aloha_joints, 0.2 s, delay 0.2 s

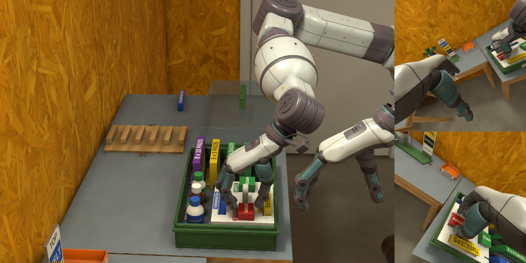R joints 145 1 -102 98 70 -85 104, 693 255 116, 1 -1 -100, 100 -10 1, 39, tips 21 28 153, 30 88 155, 6 88 155. L joints 137 97 -69 124 90 -84 27, 544 500 272, 0 0 -100, -100 0 0, 119, tips 21 14 152, 30 -130 154, 6 -130 154. Torso joints 273. Base. Camera 848 1505 913, -3 -90 -44, -100 5 -2
[2.392, 1.691, -1.207, 2.157, 1.564, -1.462, 0.476, 1.00, 0.021, 0.014, 0.152, 0.030, -0.130, 0.154, 0.006, -0.130, 0.154, 2.534, 0.023, -1.776, 1.702, 1.229, -1.477, 1.813, 0.33, 0.021, 0.028, 0.153, 0.030, 0.088, 0.155, 0.006, 0.088, 0.155, 0.273, 0.000, 0.000, 0.000]

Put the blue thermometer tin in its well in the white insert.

[2.391, 1.691, -1.207, 2.158, 1.563, -1.463, 0.477, 1.00, 0.021, 0.014, 0.152, 0.030, -0.130, 0.154, 0.006, -0.130, 0.154, 2.590, 0.162, -1.745, 1.787, 1.271, -1.486, 1.744, 0.26, 0.021, 0.031, 0.153, 0.030, 0.084, 0.155, 0.006, 0.083, 0.155, 0.274, 0.000, 0.000, 0.000]
